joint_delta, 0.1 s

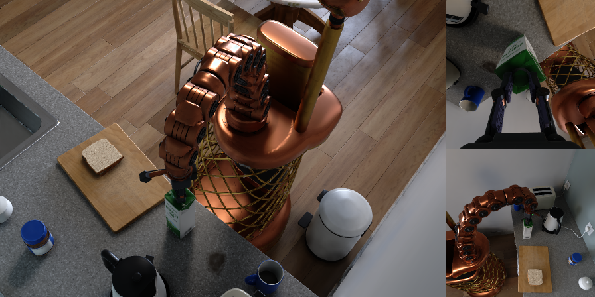R joints -13 7 0 17 0 30 -130, 535 110 244, 1 0 -100, -60 -80 -1, 26. Torso joints 603. Camera 1008 565 1524, -44 -30 -84, -64 77 6

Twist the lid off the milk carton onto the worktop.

R482500512502474498390474
